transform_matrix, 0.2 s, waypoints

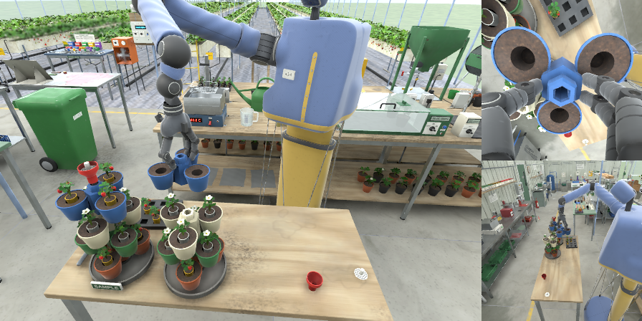R 768 -168 409, -1 0 -100, -100 0 1, 56, tips 0 -40 176, 15 39 178, -15 39 178. Base. Camera 1279 432 895, -70 -47 -54, -56 83 1
matrix: -0.004 -1.000 -0.009 0.768 -1.000 0.004 0.001 -0.168 -0.001 0.009 -1.000 0.409; gripper: 0.056; thumb: 0.000 -0.040 0.176; index: 0.015 0.039 0.178; middle: -0.015 0.039 0.178
base: 0.000 0.000 0.000

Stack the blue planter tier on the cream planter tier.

matrix: -0.004 -1.000 -0.005 0.802 -1.000 0.004 -0.002 -0.151 0.002 0.005 -1.000 0.447; gripper: 0.041; thumb: 0.000 -0.016 0.170; index: 0.015 0.019 0.174; middle: -0.015 0.020 0.174
